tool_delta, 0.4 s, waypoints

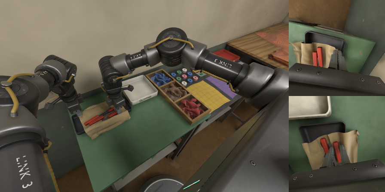R -121 581 423, 1 100 0, 64 -1 -77, 19. L -313 569 387, 0 100 0, -54 0 84, 2. Base. Camera 615, 3 74 67, 100 -5 0

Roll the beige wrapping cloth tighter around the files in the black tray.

R500500508501500499500 L500500500500500500502
